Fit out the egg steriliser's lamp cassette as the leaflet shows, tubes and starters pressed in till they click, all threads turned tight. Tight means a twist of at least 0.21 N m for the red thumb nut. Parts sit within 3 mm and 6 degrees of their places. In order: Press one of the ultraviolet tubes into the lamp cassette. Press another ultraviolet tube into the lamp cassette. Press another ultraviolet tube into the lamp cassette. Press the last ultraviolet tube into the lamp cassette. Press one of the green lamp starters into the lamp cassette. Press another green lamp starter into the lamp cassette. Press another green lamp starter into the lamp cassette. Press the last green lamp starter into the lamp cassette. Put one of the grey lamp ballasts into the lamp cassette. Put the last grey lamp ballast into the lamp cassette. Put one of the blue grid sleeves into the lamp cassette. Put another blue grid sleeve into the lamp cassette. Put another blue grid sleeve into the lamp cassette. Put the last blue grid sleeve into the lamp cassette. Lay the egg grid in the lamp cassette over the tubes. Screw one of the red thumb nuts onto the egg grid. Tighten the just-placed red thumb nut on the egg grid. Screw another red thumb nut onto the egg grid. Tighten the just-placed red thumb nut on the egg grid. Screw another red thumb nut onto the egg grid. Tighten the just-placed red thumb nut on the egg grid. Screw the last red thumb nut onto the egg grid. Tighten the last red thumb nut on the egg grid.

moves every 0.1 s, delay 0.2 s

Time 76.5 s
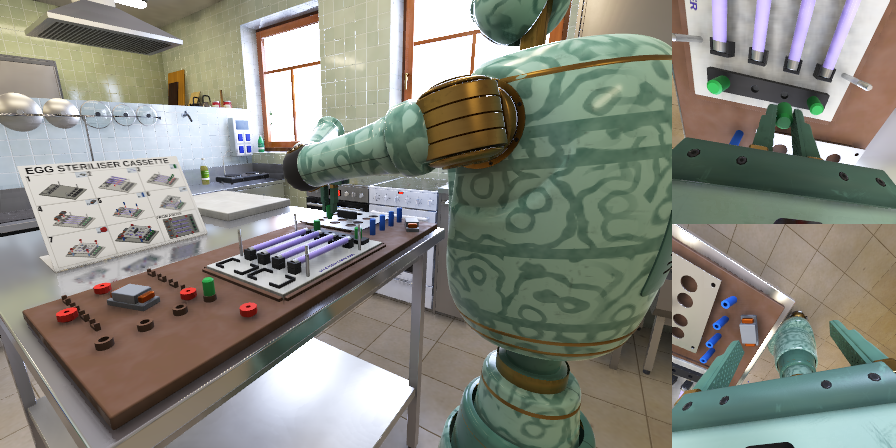C515 R585530529500600501599500513110e657474515 L494553485499600500420500560019e486514415

hold
hold
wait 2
L499500498
hold
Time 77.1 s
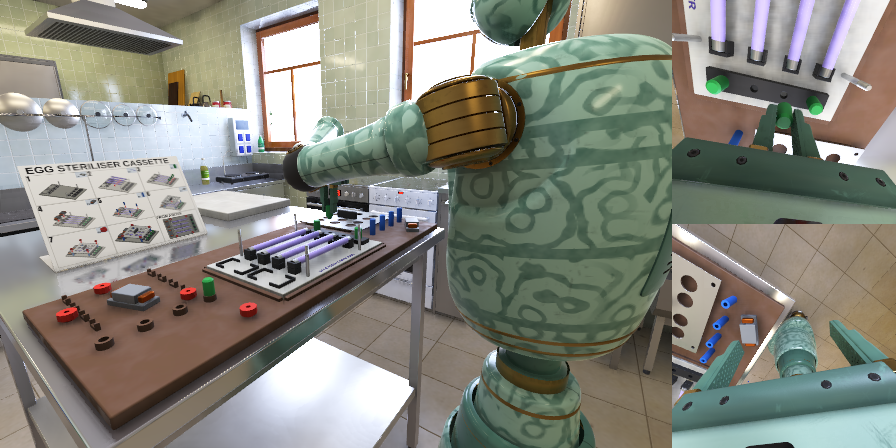C515 R585530529500600500599500513110e657474515 L494553485500600500420500560019e486515415

L500499499
hold
hold
L501512500
L501523500
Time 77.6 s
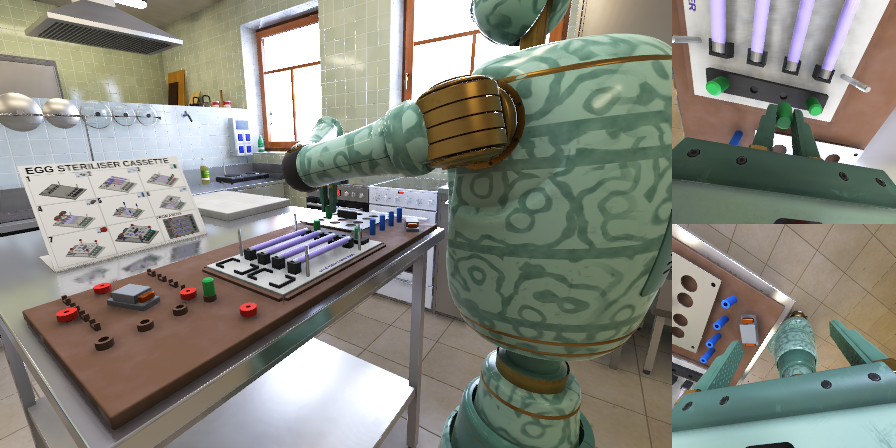C515 R585530529500600500599500513110e657474515 L494553485500600500420500560019e486515415

L500525499
L500519500
L500515499
L501513499
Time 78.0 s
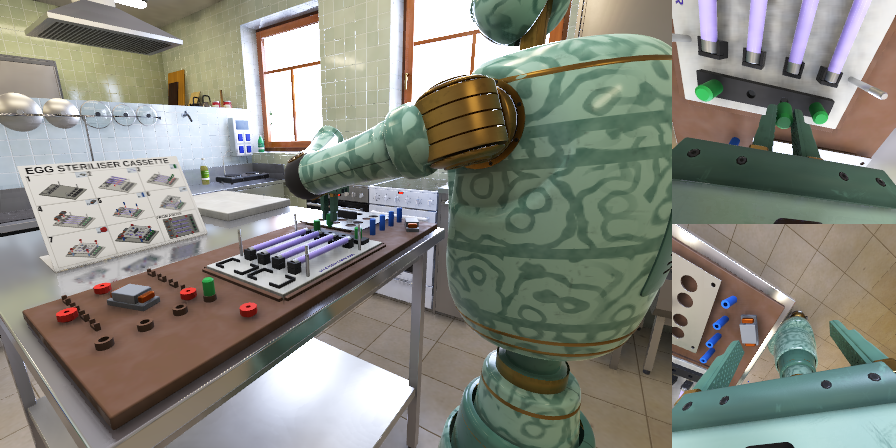C515 R585530529500600500599500513110e657474515 L494560485500600500420500560019e487519415

L500512499
L500512500
L500510499
hold
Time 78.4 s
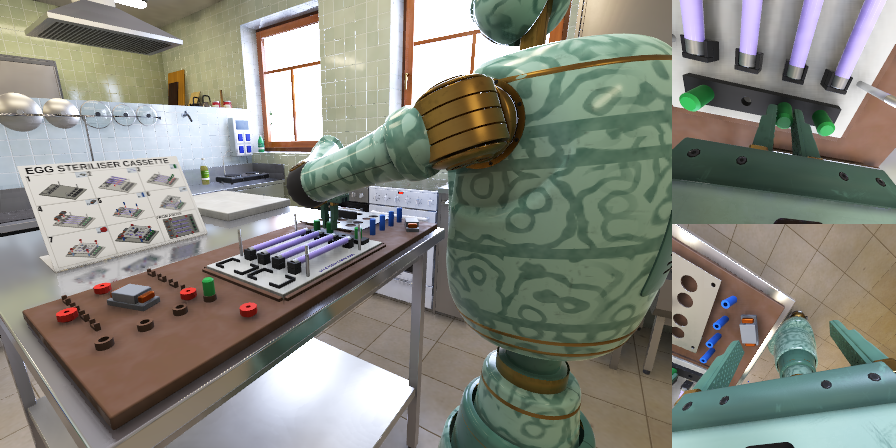C515 R585530529500600501599500513110e657474515 L494565485500600500420500560019e488523414

hold
hold
L500505499
L500501499
